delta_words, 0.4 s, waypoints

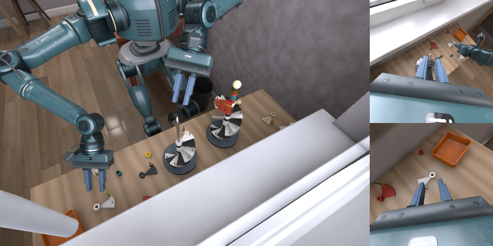R -293 612 172, -2 71 -70, -100 1 4, 32. L -14 371 332, -23 71 -67, -95 -1 33, 20. Base. Camera 677, -1 82 57, 100 1 0

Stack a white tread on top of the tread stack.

R right 0 L left 9 down 5 near 27 tipaway 0 close 20 B500500500
